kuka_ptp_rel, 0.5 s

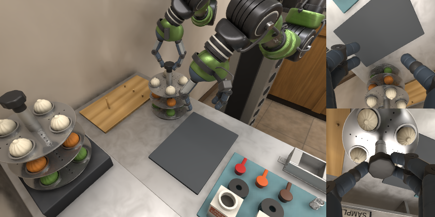R joints -33 10 112 -42 -108 -109, 487 -37 217, 9 6 -99, -59 81 0, 28, tips 0 -23 144, 12 22 146, -12 22 146. L joints 1 12 112 19 -87 155, 563 192 227, 0 0 -100, 87 -49 0, 59, tips 0 39 145, 12 -38 147, -12 -38 147. Torso joints 762. Base. Camera 876 417 575, -44 -57 -70, -77 64 -3

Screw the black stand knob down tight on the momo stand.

R: PTP_REL {A1 0.55, A2 -0.96, A3 1.74, A4 2.63, A5 3.57, A6 -5.85}
R: GRIP(32.8)
R: SET_thumb({thumb_x 0.0, thumb_y -21.7, thumb_z 7.0})
R: SET_index({index_x 0.0, index_y 16.8, index_z 4.0})
R: SET_middle({middle_x 0.0, middle_y 20.3, middle_z 6.1})
L: GRIP(59.4)
